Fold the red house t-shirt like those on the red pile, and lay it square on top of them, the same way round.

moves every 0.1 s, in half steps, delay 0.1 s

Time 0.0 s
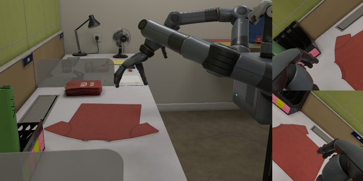C517 R524574646500600500400500490096t517487622i529606624m506607625r482607621e635523658 L495586555500600499600500509096t517513622i529394623m506393625r482393621e565546481

hold
R490498519500504500500e490506511
R474498547500512498500e475514523
R465498568499516496500e464514521
R462500573499518496500e460508514
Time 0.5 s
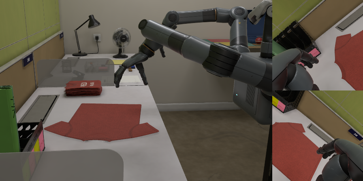C517 R520573653501600499400501496096t517487622i529606624m506607625r482607621e633525660 L495586555500600499600500509096t517513622i529394623m506393625r482393621e565546481

R463498570501518498500e460506512
R463496568501516498500e459506510
R463496568501516498500e457508510
R463496570501518498500
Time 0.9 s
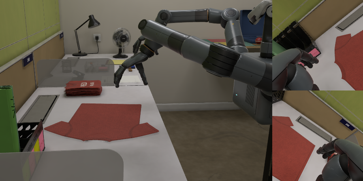C517 R512573669503600499400503509096t517487622i529606624m506607625r482607621e624527663 L495585555500600499600500509096t517513622i529394623m506393625r482393621e565546481

R463496570500518498500
R463498568500516498500
R463498568501516498500
R461496571501518498500
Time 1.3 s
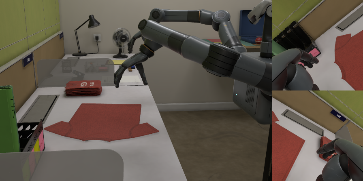C517 R504572684505600497403506522096t517487622i529606623m506607625r482607621e613529665 L495586556500600499600500509096t517513622i529394623m506393625r482393621e565546481

R461496571501518498500
R463498570501518498500
R466498564502516500500
R470500556502514500500
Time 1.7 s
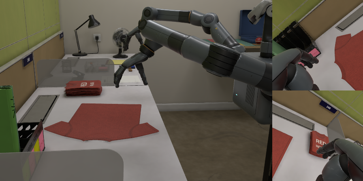C517 R496571700508600497406508534096t517487622i529606623m506607625r482607621e598533662 L495586556500600499600500509096t517513622i529394623m506393625r482393621e565546481

R473500552500512498500
R481500533500508500500
hold
hold
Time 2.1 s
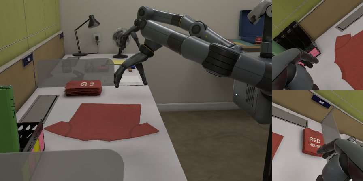C517 R491571709508600496409509541096t517487622i529606623m506607625r482607621e584543659 L494586556500600499600500509096t517513622i529394623m506393625r482393621e565546481

hold
hold
hold
hold
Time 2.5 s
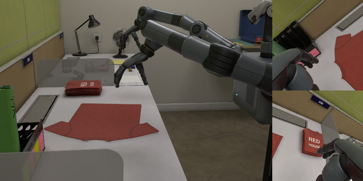C517 R491571709507600496409508541096t517487622i529606623m506607625r482607621e584542659 L495586555500600499600500509096t517513622i529394623m506393625r482393621e565546481

R500500502
R500500502
hold
hold
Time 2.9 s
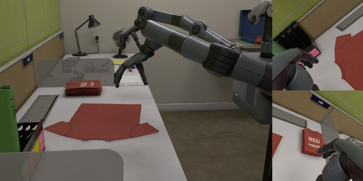C517 R491571709507600496409508541096t517487622i529606623m506607625r482607621e584543659 L495586555500600499600500509096t517513622i529394623m506393625r482393621e565546481

hold
R500494500e497494497 L502494500
R500482500e497482497 L502482500e500484500
R500468498e500468498 L500468500e500470500
R501456498e498462499 L500456498e500460500
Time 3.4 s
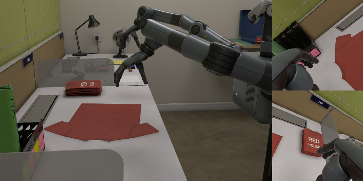C517 R491570709508600496409508541096t517487622i529606623m506607625r482607621e584541659 L495584556500600499600500509096t517513622i529394623m506393625r482393621e565545481

R502450500e493468497 L502450500e500456502
R500454500e494470499 L500454500e500460502
R500462500e498464500 L500460500e500462500
R500464502e498464500 L500464500e500462500
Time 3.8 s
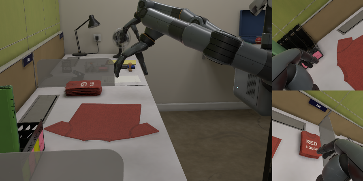C517 R491559709507600496409508541096t517487622i529606623m506607625r482607621e583534658 L495574556500600500600500509096t517513622i529394623m506393625r482393621e565536481

R500462500e498464500 L500462500e500462500
R500460500e500462500 L500462500e500462500
R502460500e500460500 L501462498e500460498
R500462500e500462500 L502462500e500462500
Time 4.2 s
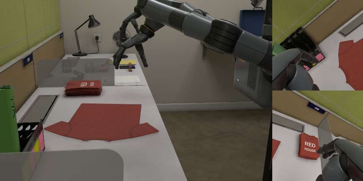C517 R491551709507600496409508541096t517487622i529606623m506607625r482607621e583526658 L495565556500600499600500509096t517513622i529394623m506393625r482393621e565527481

R500464500e500460500 L500462500e500462500
R500466500e502458501 L500466500e500462500
R500472498e507452503 L500474500e500466498
Re506468501 L500486500e498480499
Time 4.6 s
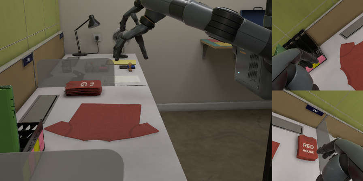C517 R491543709508600496409508541096t517487622i529606623m506607625r482607621e583517659 L495557556500600499600500509096t517513622i529394623m506393625r482393621e565519481

hold
R500500500
hold
hold
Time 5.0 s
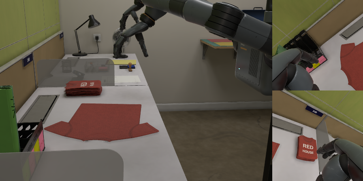C517 R491541709507600496409508541096t517487622i529606623m506607625r482607621e584513659 L495556556500600499600500509096t517513622i529394623m506393625r482393621e565516481

R502498500
L502500501502500500500
L504506509508500498500
L509514522517502494500
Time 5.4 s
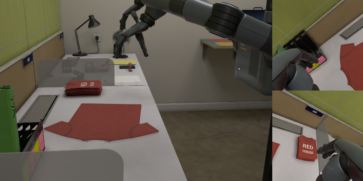C517 R491541709507600496409508541096t517487622i529606623m506607625r482607621e584513659 L495556556500600501600500509096t517513622i529394623m506393625r482393621e565516481

L519520535527502492500
L526524547536500487500
L534522558547498483500e496534482
L543516568557498478500e497542478
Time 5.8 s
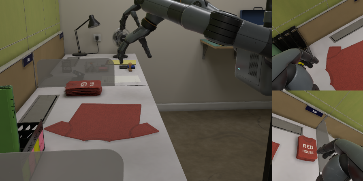C517 R491541709507600496409508541096t517487622i529606623m506607625r482607621e584513659 L500560566508597523599490508096t517513622i529394623m506393625r482393621e564522478

L548504573567494472500e498552474
L552490572576490464500e499564471
L553470566582484456500e503570470
L547450552588480448500e509576467
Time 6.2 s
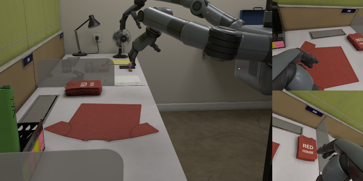C517 R491541709508600496409508541096t517487622i529606623m506607625r482607621e584513659 L511559583525568568593464501096t517513622i529394623m506393625r482393621e563533473

L537428534594476439500e517580461
L522412507600470429500e524586461
L503404477602468420500e532592462
L478404443603466414500e540592462
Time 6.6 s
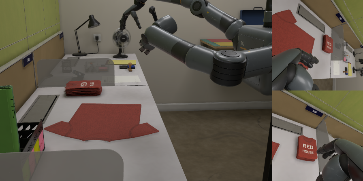C517 R491541709508600496409508541096t517487622i529606623m506607625r482607621e584513659 L518540590523493597568430479096t517513622i529394623m506393625r482393621e567549465

L455418408605464407500e549592464
L437442375606464401500e559590463
L427472347605464399500
L424510327605464397500
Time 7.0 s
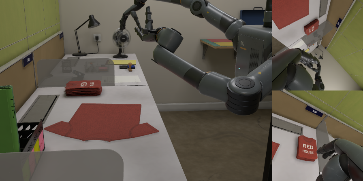C517 R491541709508600496409508541096t517487622i529606623m506607625r482607621e584513659 L505522566467429562526430433096t517513622i529394623m506393625r482393621e577568457

L429552315607464398500
L444590316606464401500
L466622323602462404500e590564481
L492644335597460407500e591554485
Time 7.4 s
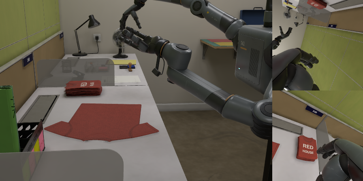C517 R491541709508600496409508541096t517487622i529606623m506607625r482607621e584512659 L489536524410457494514485402096t517513622i529394623m506393625r482393621e594583450

L516660352592458410500
L541666369587456416500
L561662387582454421500
L576654404575454425500
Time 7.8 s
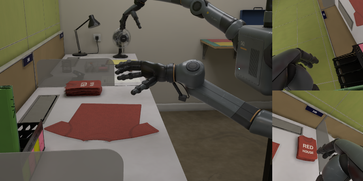C517 R491541709508600496409508541096t517487622i529606623m506607625r482607621e584513659 L494574492415536462549529418096t517513622i529394623m506393625r482393621e614592447

L586638420568454430500
L591620435561456436500e569504498
L591602450554460442500
L585582461546466450500
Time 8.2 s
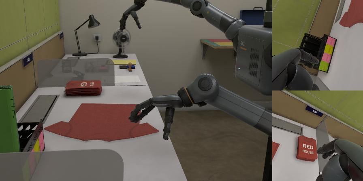C517 R491541709508600496409508541096t517487622i529606623m506607625r482607621e584513659 L515604476458587472586527456096t517513622i529394623m506393625r482393621e632596446

L576564472537472458500
L565548480530476464500
L554536487524480472500
L543526490518484479500
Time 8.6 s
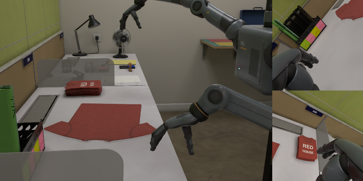C517 R491541709508600496409508541096t517487622i529606623m506607625r482607621e584512659 L531618471490599493598508480096t517513622i529394623m506393625r482393621e642596447

L530518495511490485500e516494496
L516508498506494490500
R500500500 L506502499
hold
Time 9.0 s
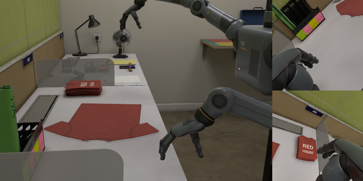C517 R491541709507600496409508541096t517487622i529606623m506607625r482607621e584513659 L537621470500600500599500487096t517513622i529394623m506393625r482393621e646595447

hold
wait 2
R505498503501498498500
R513498509503496497500
R520498516503494497500
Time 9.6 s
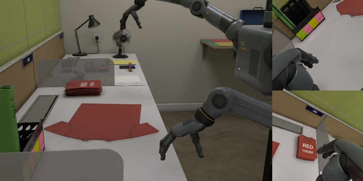C517 R492541709509600497409509540096t517487622i529606623m506607625r482607621e584513659 L537621470500600500599500487096t517513622i529394623m506393625r482393621e646595447

R528496522505490497500
R535498527507488494500
R542500529506484492500
R549504534506480492500
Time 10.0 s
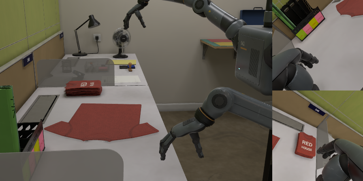C517 R498541715512599502406510533096t517487622i529606623m506607625r482607621e587511661 L538621470500600500599500487096t517513622i529394623m506393625r482393621e646595447

R556510536508476490500
R560518537508474490500
R562524535507470488500
R563534530507464488500
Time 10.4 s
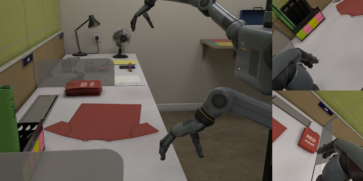C517 R511544723517598511403516516096t517487622i529606623m506607625r482607621e594510665 L537621470500600500599500487096t517513622i529394623m506393625r482393621e646595447

R559544525505458488500
R553556516505452486500
R547566507505446486500
R536574496504440491500e533528527
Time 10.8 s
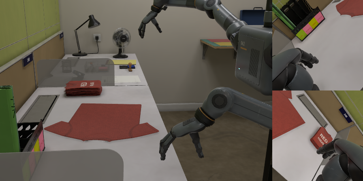C517 R523554728521595522404525484096t517487622i529606623m506607625r482607621e603513672 L538621470500600500599500487096t517513622i529394623m506393625r482393621e646595447

R524582480503434493500e529532526
R510588465503424495500e521544528
R494594448507414496500e512552526
R480598433512404497500e503552520
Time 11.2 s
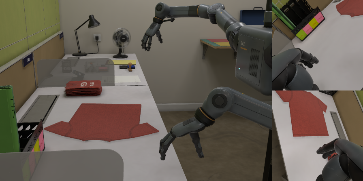C517 R527573723509594534428530438096t517487622i529606623m506607625r482607621e610521678 L538621470500600500599500487096t517513622i529394623m506393625r482393621e646595447

R471596421516394498500e494558518
R459588407521386501500e485558514
R450582395521382503500e475552506
R445576380522376505500e467554502
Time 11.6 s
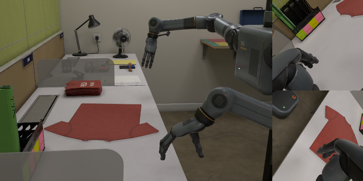C517 R518593705477588542495542409096t517487622i529606623m506607625r482607621e609533681 L537621470500600500599500487096t517513622i529394623m506393625r482393621e646595447

R444576361520372508500e460554497
R451580345518370506500e453554491
R458580331517368504500e441550483
R467574317518364506500e437550476
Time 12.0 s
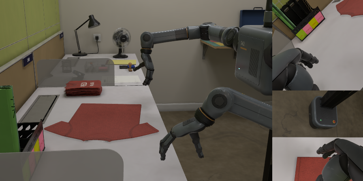C517 R505611672443581513567556451096t517487622i529606623m506607625r482607621e600545681 L538621470500600500599500487096t517513622i529394623m506393625r482393621e646595447

R479560308518362508500e435544470
R491546307521364509500e434536464
R500530311521366511500e430526457
R512518318521368511500e431516453
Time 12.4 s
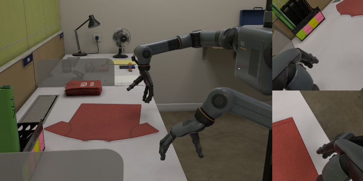C517 R501623628449579466568561540096t517487622i529606623m506607625r482607621e585554674 L537621470500600500599500487096t517513622i529394623m506393625r482393621e646595447

R523508328524372513500e435510450
R530502343526378514500e438502449
R537498360528384516500e442496446
R542494375528392516500e448492447
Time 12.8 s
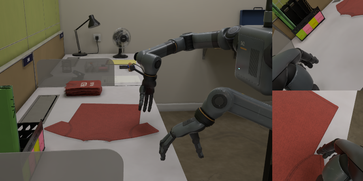C517 R508625591485585449496551586096t517487622i529606623m506607625r482607621e571557663 L537621470500600500599500487096t517513622i529394623m506393625r482393621e646595447

R544492391530400515500e453486448
R542490408530408515500
R541490422528418516500
R538492435528426516500
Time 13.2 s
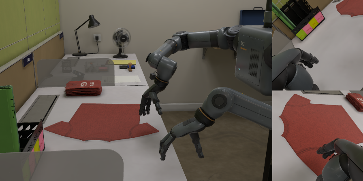C517 R518623569506595469431527567096t517487622i529606623m506607625r482607621e560554651 L537621470500600500599500487096t517513622i529394623m506393625r482393621e646595447

R535492447526436514500
R531492458524446513500
R525494467519454512500
R521496475515462511500
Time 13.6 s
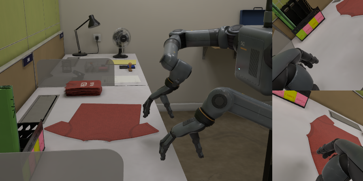C517 R525622558505599491405507531096t517487622i529606623m506607625r482607621e554551643 L537621470500600500599500487096t517513622i529394623m506393625r482393621e646595447

R514496482512474507500
R509496487509484504500
R505498495505492503500
hold
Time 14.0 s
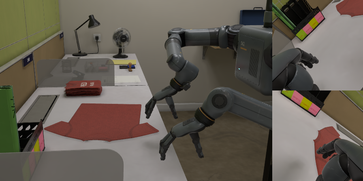C517 R528621555500600500401500514096t517487622i529606623m506607625r482607621e552549638 L537621470500600500599500487096t517513622i529394623m506393625r482393621e646595447

R500500500
hold
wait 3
R502498500
R501498498
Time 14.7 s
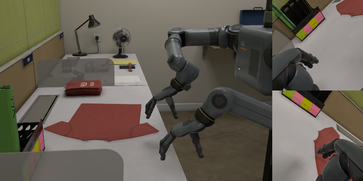C517 R528621555500600500401500513096t517487622i529606623m506607625r482607621e552549638 L537621470500600500599500487096t517513622i529394623m506393625r482393621e646595447

hold
hold
hold
B500500499
B500500495
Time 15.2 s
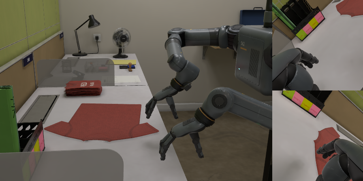C517 R528621555500600500401500513096t517487622i529606623m506607625r482607621e552549638 L537621470500600500599500487096t517513622i529394623m506393625r482393621e646595447

B500500487
B500500479
B500500471
R499500504 B500500465
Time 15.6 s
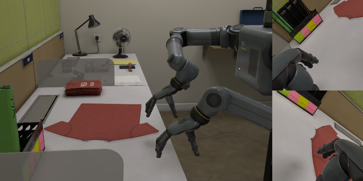C517 R528621560500600500402500518096t517487622i529606623m506607625r482607621e554549641 L534621475500600500599500483096t517513622i529394623m506393625r482393621e642595447

L499500502 B500500459
B500500453
B500500447
L500498502500502500500 B500500442
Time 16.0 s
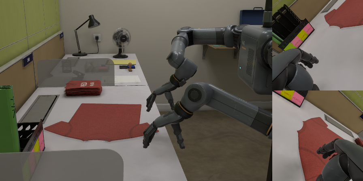C517 R529621576500600500405500530096t517487622i529606623m506607625r482607621e565549652 L524621491500600500595500470096t517513622i529394623m506393625r482393621e629595448

B500500437
B500500432
B500500427
R502500501 B500500424
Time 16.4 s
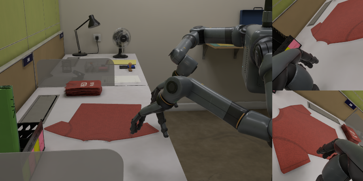C517 R535621598500600500413500549096t517487622i529606623m506607625r482607621e585549665 L513621516500600500587500451096t517513622i529394623m506393625r482393621e608595454

B500500421
L500500502 B500500419
B500500417
B500500416
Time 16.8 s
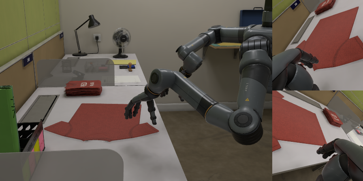C517 R548621624500600500427500568096t517487622i529606623m506607625r482607621e612549677 L507621550500600500573500432096t517513622i529394623m506393625r482393621e584595466

B500500416
B500500416
B500500417
R500498500 B500500418
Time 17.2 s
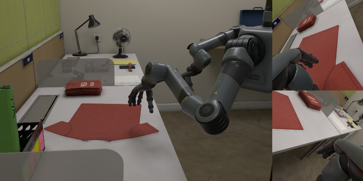C517 R568621647500600500446500584096t517487622i529606623m506607625r482607621e643549682 L509621585500600500554500416096t517513622i529394623m506393625r482393621e563595484

B500500421
B500500424
B500500428
B500500432
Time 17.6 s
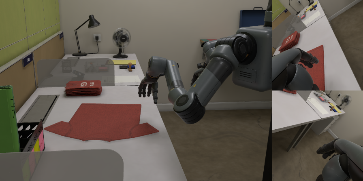C517 R591621663500600500468500595096t517487622i529606623m506607625r482607621e673549679 L520621617500600500532500405096t517513622i529394623m506393625r482393621e548595507

L500500498 B500500437
B500500442
B500500447
B500500454
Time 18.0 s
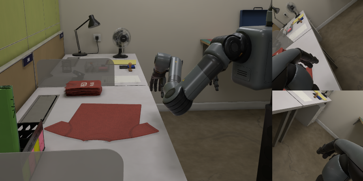C517 R612621672500600500486500599096t517487622i529606623m506607625r482607621e696549672 L533621640500600500514500401096t517513622i529394623m506393625r482393621e540595527

B500500460
R498500499 L498500499 B500500467
B500500473
B500500481
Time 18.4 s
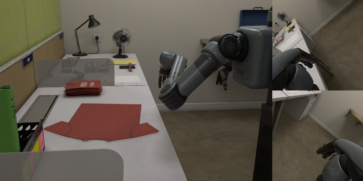C517 R625621675500600500498500600096t517487622i529606623m506607625r482607621e710549664 L543621652500600500502500400096t517513622i529394623m506393625r482393621e537595540

B500500488
R498500500 L500498498500498500500
hold
hold
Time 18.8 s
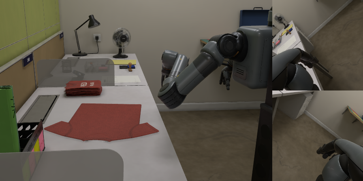C517 R629621676500600500501500600096t517487622i529606623m506607625r482607621e714549662 L546621655500600500500500400096t517513622i529394623m506393625r482393621e536595545

hold
L500500500
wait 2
B501500500
B507500500
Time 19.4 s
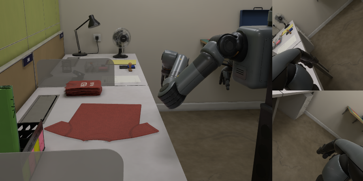C517 R628621676500600500501500600096t517487622i529606623m506607625r482607621e714549662 L546621655500600500500500400096t517513622i529394623m506393625r482393621e536595545

B515500500
B523500500
B530500500
B538500500
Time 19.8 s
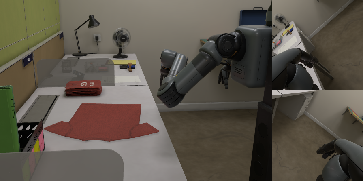C517 R627621681500600501501499600096t517487622i529606623m506607625r482607621e713549668 L544621660500600500500500400096t517513622i529394623m506393625r482393621e535595550

B545500500
B551500500
B556500500
B560500500
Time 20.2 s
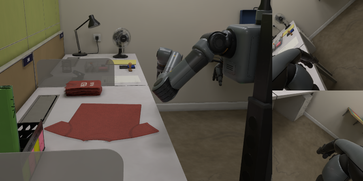C517 R623621700500600500501500600096t517487622i529606623m506607625r482607621e708549686 L540621679500600500500500400096t517513622i529394623m506393625r482393621e531595569

B564500500
B567500500
B569500500
B570500500
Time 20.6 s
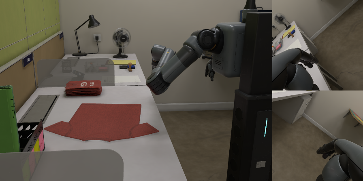C517 R617621727500600500501500600096t517487622i529606623m506607625r482607621e702549714 L534621706500600500500500400096t517513622i529394623m506393625r482393621e524595596

B570500500
B569500500
B567500500
B564500500
